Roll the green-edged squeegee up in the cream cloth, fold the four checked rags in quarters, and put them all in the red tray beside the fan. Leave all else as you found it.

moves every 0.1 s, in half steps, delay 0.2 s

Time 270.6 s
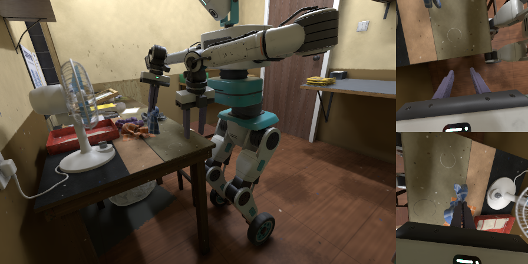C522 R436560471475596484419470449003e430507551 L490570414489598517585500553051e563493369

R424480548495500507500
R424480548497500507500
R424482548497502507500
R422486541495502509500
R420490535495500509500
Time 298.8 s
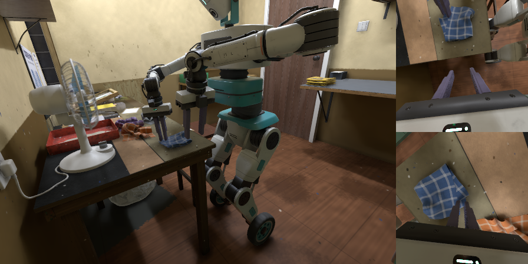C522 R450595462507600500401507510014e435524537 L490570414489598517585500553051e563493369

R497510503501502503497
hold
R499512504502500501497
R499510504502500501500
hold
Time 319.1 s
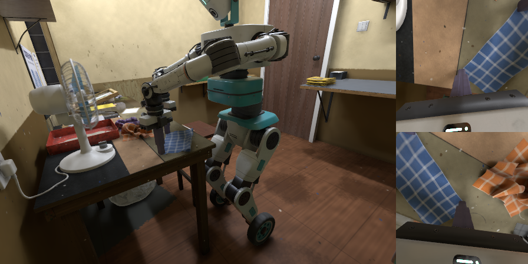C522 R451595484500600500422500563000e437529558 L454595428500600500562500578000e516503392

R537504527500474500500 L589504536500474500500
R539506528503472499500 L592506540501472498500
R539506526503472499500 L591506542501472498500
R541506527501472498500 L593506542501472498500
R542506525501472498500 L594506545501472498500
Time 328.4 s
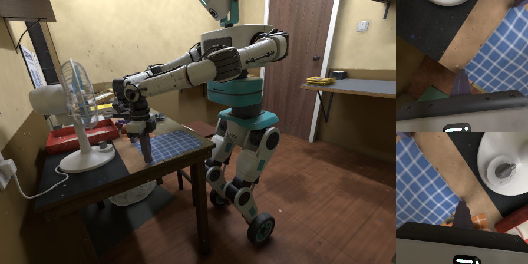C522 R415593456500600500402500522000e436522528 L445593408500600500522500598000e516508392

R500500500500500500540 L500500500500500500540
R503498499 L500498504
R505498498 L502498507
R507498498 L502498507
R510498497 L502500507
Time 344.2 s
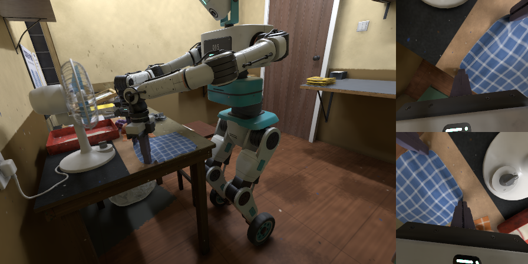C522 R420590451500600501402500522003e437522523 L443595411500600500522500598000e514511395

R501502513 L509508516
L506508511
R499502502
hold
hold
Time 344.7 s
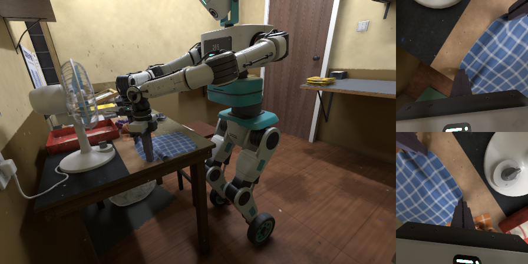C522 R420590454500600501402500522003e437523527 L444595415500600500522500598000e515511394

R500500500 L502490501
L502476501
L500478500
L500492500
hold
L500500500
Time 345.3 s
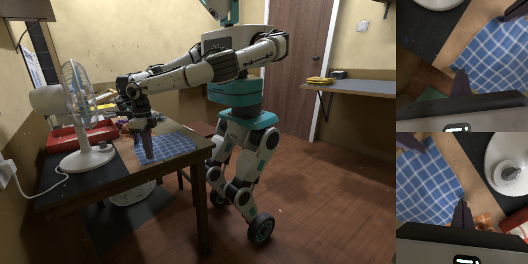C522 R420590454500600501402500522003e437523527 L445592415500600500522500598000e515509394

L500500500500502500540
L500500496500500500540
L497500492500500500540
L497500490500500500540
L497500490500500500540
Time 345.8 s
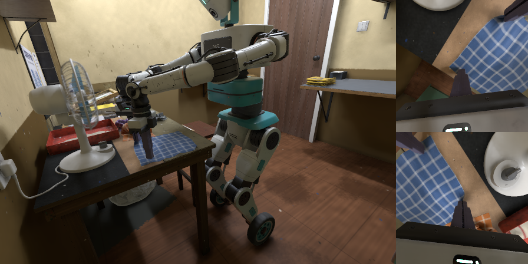C522 R420590454500600501402500522003e437523527 L445592414500600500522500597000e515509394

L498500493500500500537
hold
hold
hold
hold
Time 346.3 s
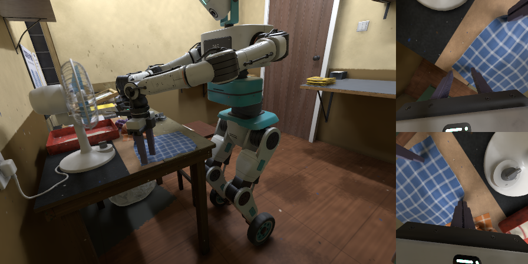C522 R420590454500600501402500522003e437523527 L444592412501600500522500597057e515509394

L490502503500502500500
L481504505500506500500
L478504507500506500500
L481506504499504502500
L489514502
L496518500500502500500
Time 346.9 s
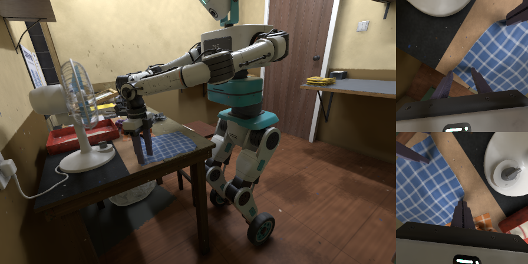C522 R420590454500600501402500522003e437523527 L440593413501600500526500597057e512510397

L500512500
hold
hold
hold
L500502500
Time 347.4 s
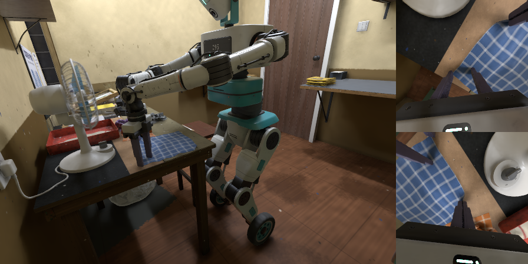C522 R420590454500600501402500522003e436523527 L440595414500600500527500596057e511512399

L500504500
L500506500
L500508500
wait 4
R495502492
R491502484
R491502479
R492502482
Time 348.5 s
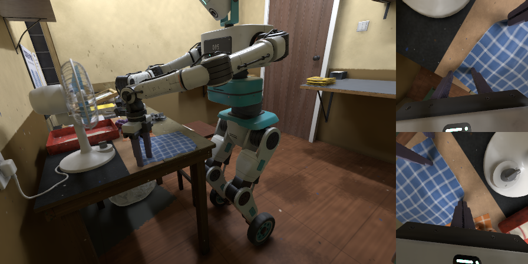C522 R420590453500600501402500522003e437522526 L439596414500600500527500596057e511512399

R494502489
hold
hold
hold
hold
L500508500500500500493
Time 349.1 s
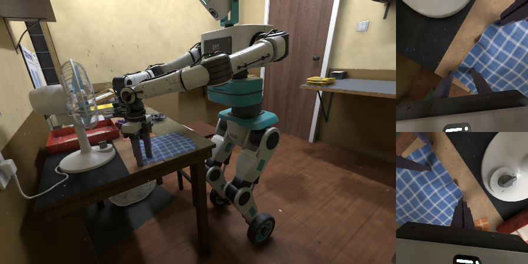C522 R418591450500600501402500522003e438522522 L439596414500600500527500596057e511512399

hold
hold
L501506498500500500504
L501506498500500500493
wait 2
L500508500500500500504
L502508501500500500493
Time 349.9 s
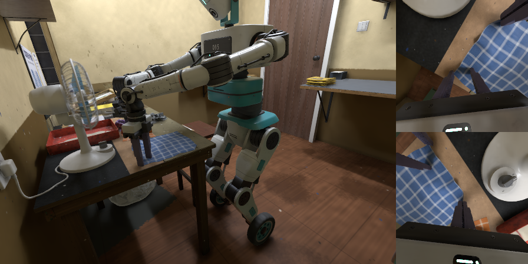C522 R418591450500600501402500522003e438522522 L439596414500600500527500596044e511512399

L502506501
hold
L502508501501500498504
L501506498501500498493
hold
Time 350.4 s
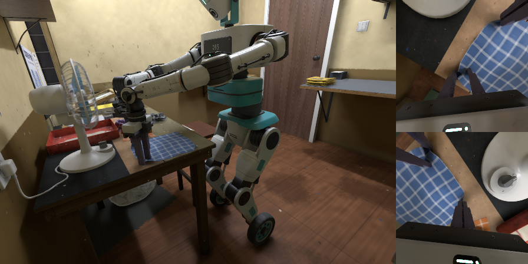C522 R418591450500600501402500522003e438522522 L439596414500600500527500596036e511512399

hold
L502508501500500500504
hold
L502508501500500500493
hold
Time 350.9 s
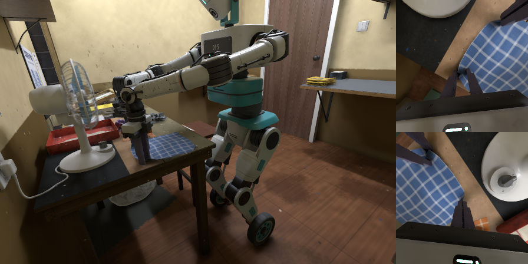C522 R418591450500600501402500522003e438522522 L439596414500600500527500596029e511512399

L503508499500500500493
L502508501501500498504
hold
L502508501500500500493
hold
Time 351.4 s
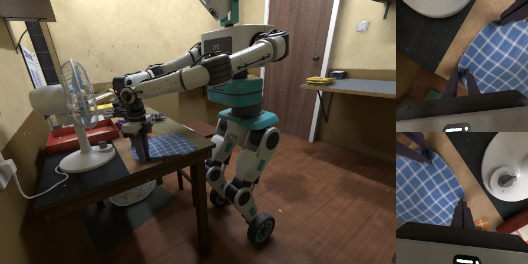C522 R418591450500600501402500522003e438522522 L439596414500600500527500596022e511512399

L501506498500500500493
hold
L502508501501500498494
L502506501501500498493
hold
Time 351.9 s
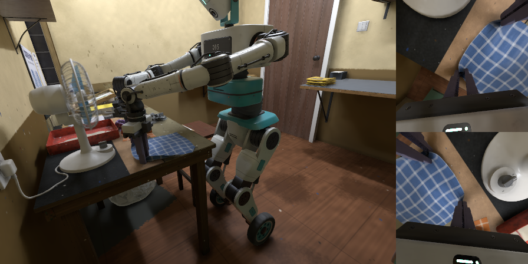C522 R418591450500600501402500522003e438522522 L439596413500600500527500596017e511512399

L502508501500500500497
hold
L502508501500500500496
hold
hold
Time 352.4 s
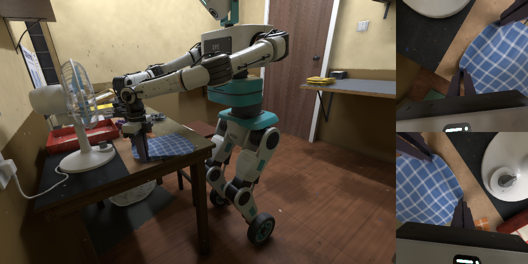C522 R418591450500600501402500522003e438522522 L439596414500600500527500596010e511512399

L501506498500500500497
L501506498500500500497
L502506501501500498497
L502508501501500498497
L500508500500500500497
hold
L502506501500500500497
hold
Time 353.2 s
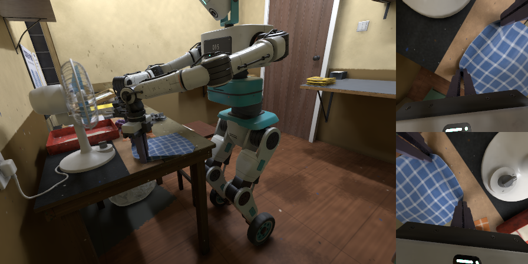C522 R418591450500600501402500522003e438522522 L439596414500600500527500596010e511512399

L501506498500500500497
hold
L502506501501500498497
L502506501501498498497
L500506500500500500497
hold
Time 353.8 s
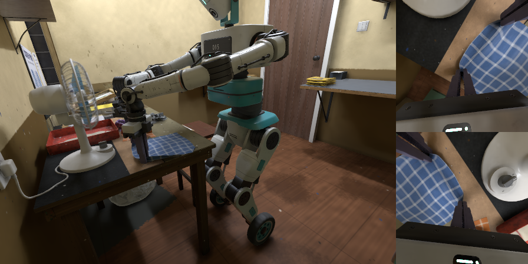C522 R418591450500600501402500522003e438522522 L439596414500600500527500596010e511512399

L503506499500500500497
L503500499500498500497
L500490500498498499497
L500478500498498499497
L500472500500498500497
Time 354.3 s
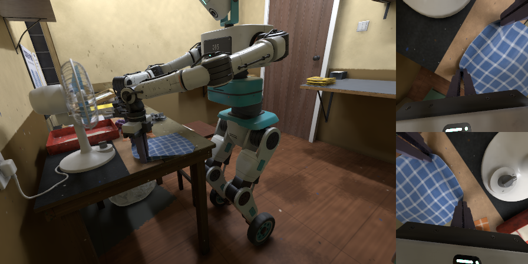C522 R418591450500600501402500522003e438522522 L440595414500600500526500596010e512512398

L501478498
hold
hold
hold
hold
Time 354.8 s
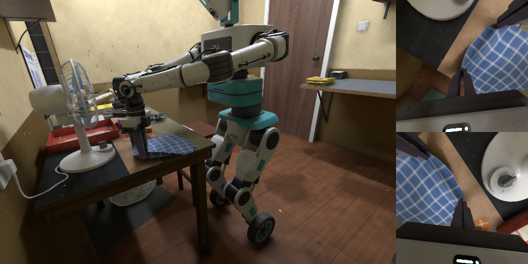C522 R418591450500600501402500522003e438522522 L440590413500600500525500597010e512510397

hold
R502496501498496495500 L502494501506502500500
R504488501495492490500 L504488501513506501500
R506482502491488486500 L506482502516510502500
R507480503488484480500 L507480503521512502500
R509480505486482480500 L507478503525514503500
R509478505486482482500 L507478503524514505500
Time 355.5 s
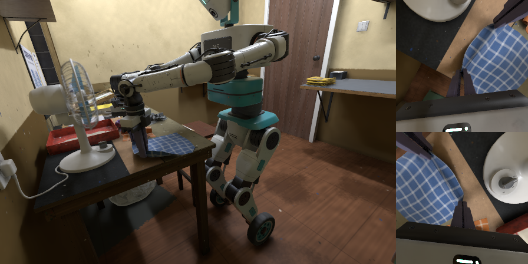C522 R419588450507600497402507516003e437521524 L440588414499600507529493595010e514510395

R512482507482482485500 L510480506521516508500
R514486508482482486500 L514486508519518512500
R516486508481482488500 L516488508518518515500
R518486509478482489500 L516486508518516515500
R519488512478482491500 L516488508518518515497
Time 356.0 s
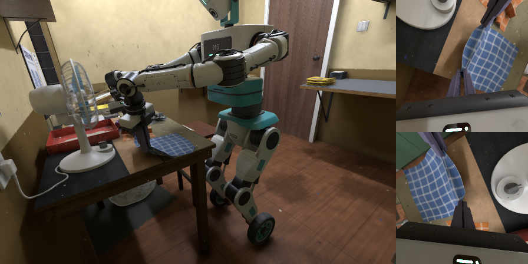C522 R422583452524596485403524497003e436523531 L443583415496596528544477587010e520511389

R519490512479482494500 L518490509515518517500
R521492512479482498500 L519492512510518519500e542506473
R525494514479484505500e500510556 L523494513505518521500
R526496516478484507500 L525494514502516522500
R526494516477482508500 L525496514501516524500
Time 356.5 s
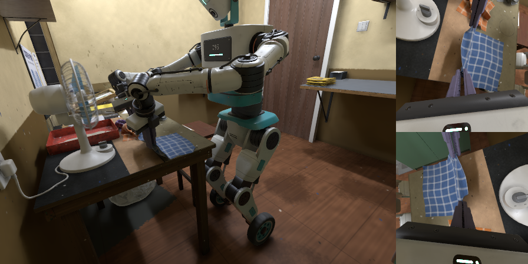C522 R427580455533590471407526475003e435527543 L448580418487590543562474574010e531515381

R527496515477482508500 L525496514501518524500
R527496515477482508500 L523494513501518524497
R526496516478482507500 L523496513502516522500
R526496516480482507500 L525496514502516522500
R527496515480484512500 L525498514498516523500
